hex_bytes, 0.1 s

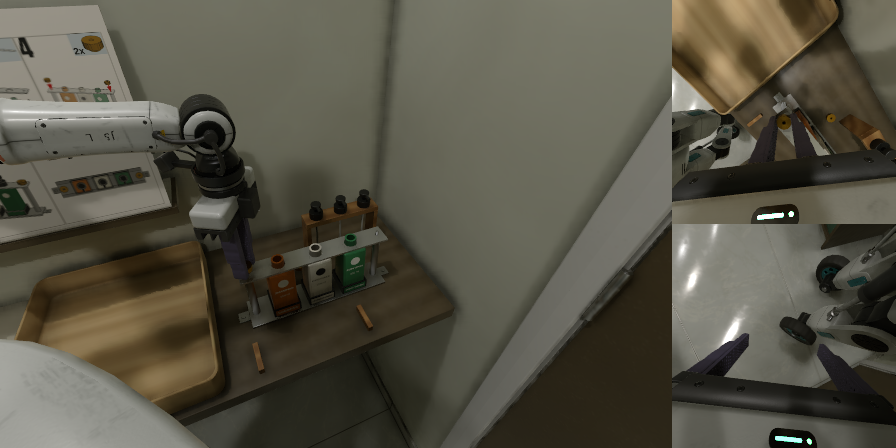R 160 886 -428, -29 94 20, 11 -18 98, 128. L -163 422 389, 0 100 0, 12 0 99, 25. Base. Head 32 40. Camera 1370, 0 64 77, 100 0 0

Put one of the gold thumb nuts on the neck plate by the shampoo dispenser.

800800800800800800000800800800800800800FFE800800800800800
